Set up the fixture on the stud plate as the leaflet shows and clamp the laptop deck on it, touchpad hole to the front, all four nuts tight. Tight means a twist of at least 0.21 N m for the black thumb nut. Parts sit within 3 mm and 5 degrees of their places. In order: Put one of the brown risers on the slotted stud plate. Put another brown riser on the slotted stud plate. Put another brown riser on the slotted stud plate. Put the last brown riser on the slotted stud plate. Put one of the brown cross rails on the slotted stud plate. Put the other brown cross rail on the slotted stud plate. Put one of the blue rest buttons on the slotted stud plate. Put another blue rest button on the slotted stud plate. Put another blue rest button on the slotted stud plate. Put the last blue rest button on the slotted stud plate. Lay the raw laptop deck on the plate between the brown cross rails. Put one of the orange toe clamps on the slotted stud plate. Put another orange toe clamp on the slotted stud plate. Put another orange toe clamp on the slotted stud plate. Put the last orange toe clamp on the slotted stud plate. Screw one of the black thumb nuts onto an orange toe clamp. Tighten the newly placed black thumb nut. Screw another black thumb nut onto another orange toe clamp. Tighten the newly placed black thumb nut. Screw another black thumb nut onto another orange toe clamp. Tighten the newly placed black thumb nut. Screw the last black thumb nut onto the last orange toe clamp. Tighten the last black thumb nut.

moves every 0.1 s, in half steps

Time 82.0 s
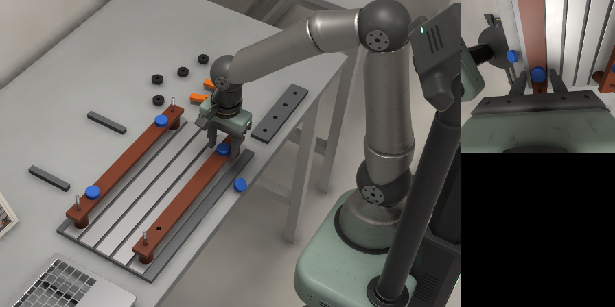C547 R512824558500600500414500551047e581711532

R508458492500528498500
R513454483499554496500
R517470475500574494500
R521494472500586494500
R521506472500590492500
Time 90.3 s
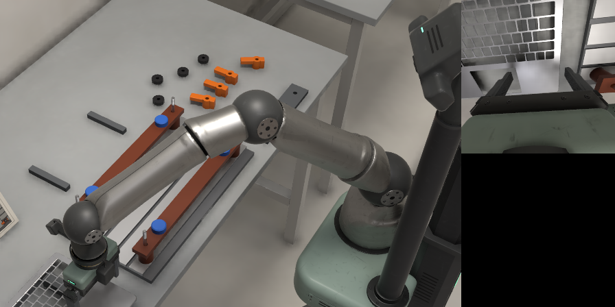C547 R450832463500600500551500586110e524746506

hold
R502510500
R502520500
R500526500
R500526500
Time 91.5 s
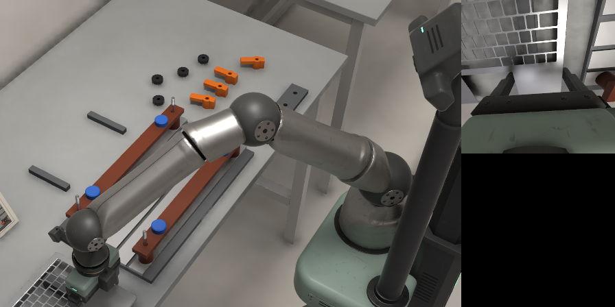C547 R450837463500600500550500586098e523747506

R500464500
R501430502
R504402509
R515390531
R527398554
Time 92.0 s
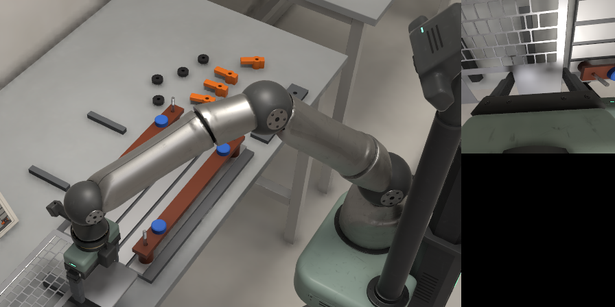C547 R451820465500600500550500586098e530739508

R543430583
R551468606
R557490616
R559498618
R559500618
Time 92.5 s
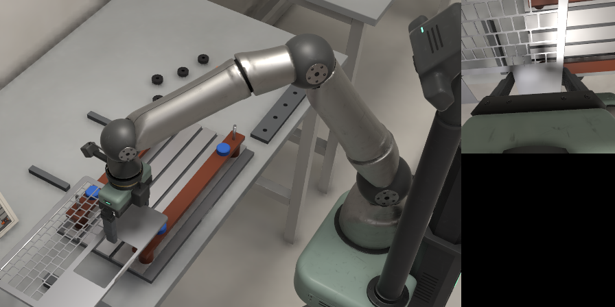C547 R464807491500600500550500586098e548723523

R559500618
R559498616
R559498618
R559500618
R559500618
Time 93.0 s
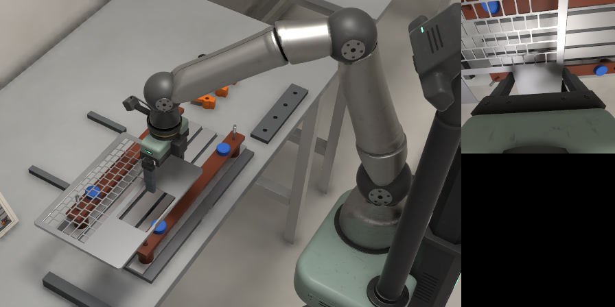C547 R483807527500600500550500586098e566714530

R559502616
R558508614
R549526597
R536544575
R522552545
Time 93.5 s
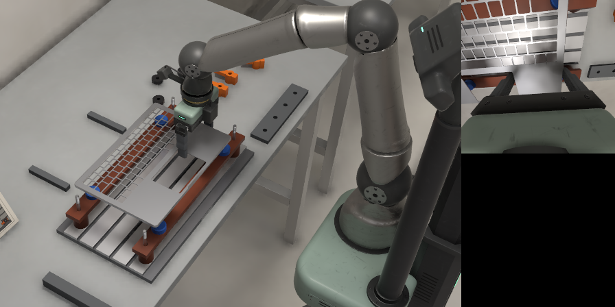C547 R496812553500600500550500586098e574712534

R510546519
R503526505
R500510500
hold
R498500500500500502500
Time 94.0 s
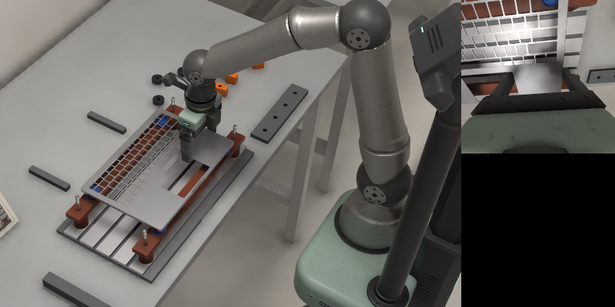C547 R498820558500600500550500586098e572713536

R500498500
hold
hold
R500502498
R500504498
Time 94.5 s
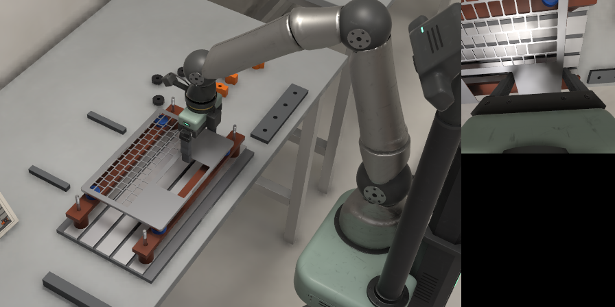C547 R498820558500600500550500586098e572713536

R500512498
R500518500
R500514500
hold
hold
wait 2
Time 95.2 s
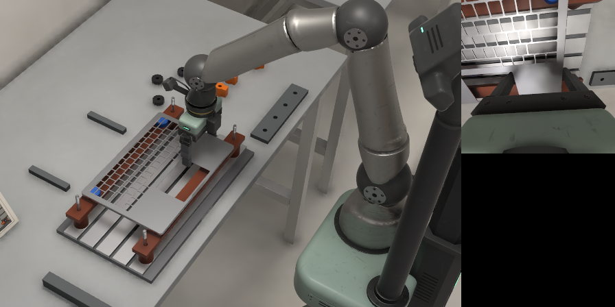C547 R498823557500600500550500586098e570714536

R500500500500500500512
hold
hold
hold
R500492502
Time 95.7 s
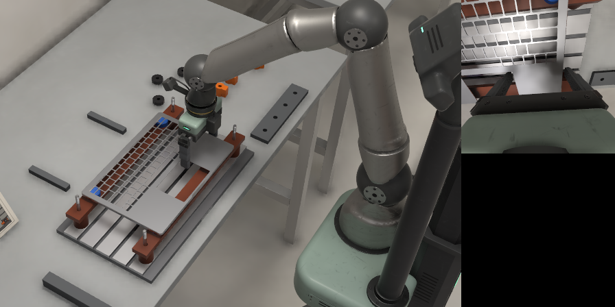C547 R498823557500600500550500586110e570714536

R500476502
R504470526
R510476565500498500500
R515488595500496500500
R518498606500496500500
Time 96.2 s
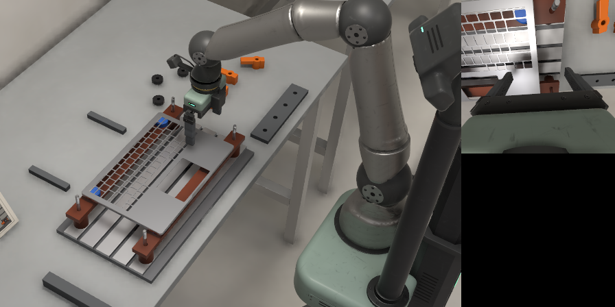C547 R501817573500600500549500587110e572714539

R518502608500496500460
R518504608500496500460
R516504607500496500460
R518504608500496500470e489520553
R518506608502496500500e490522557
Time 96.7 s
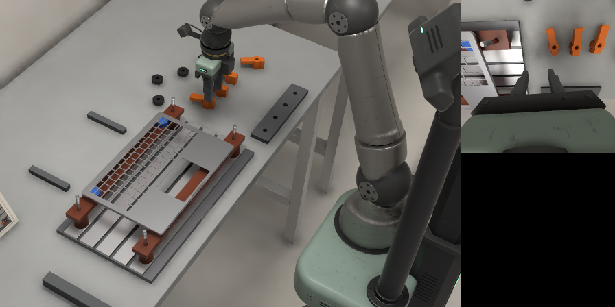C547 R505818600500600499545501589040e569718551

R518508608502496500500
R515520601500496500500
R513540588500496500500
R509552562
R506552533
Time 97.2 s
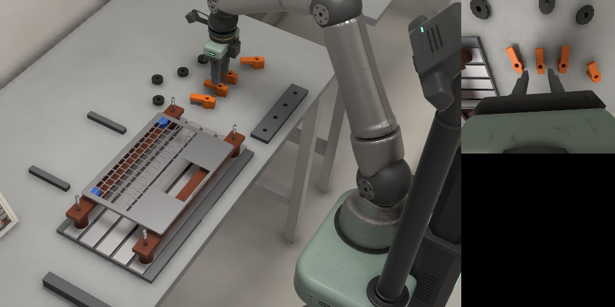C547 R510826625500600499542501591040e564726567

R503538511
R501520502
R500504502502500500500
hold
hold
hold
